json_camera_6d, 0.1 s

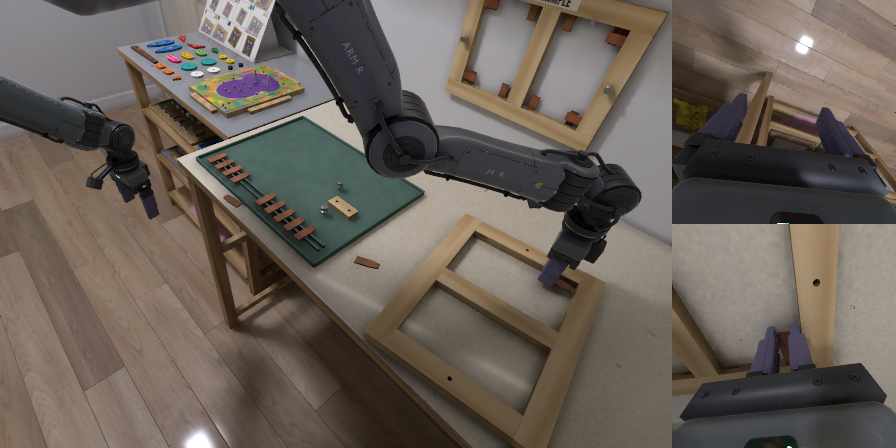R 419 98 753, -6 72 69, 62 -52 59, 18. L -519 -51 1019, -6 72 69, -81 -44 38, 94. Base. Camera 1395, 6 -72 -69
{"right": {"position": [0.419, 0.098, 0.753], "rotation": [-0.783, -0.463, 0.416, 0.620, -0.518, 0.589], "gripper": 0.018}, "left": {"position": [-0.519, -0.051, 1.019], "rotation": [-0.580, 0.542, -0.608, -0.813, -0.438, 0.384], "gripper": 0.094}, "base": [0.000, 0.000, 0.000]}

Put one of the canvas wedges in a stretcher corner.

{"right": {"position": [0.420, 0.105, 0.759], "rotation": [-0.786, -0.460, 0.412, 0.616, -0.524, 0.589], "gripper": 0.017}, "left": {"position": [-0.519, -0.051, 1.019], "rotation": [-0.580, 0.542, -0.608, -0.813, -0.438, 0.384], "gripper": 0.094}, "base": [0.000, 0.000, 0.000]}
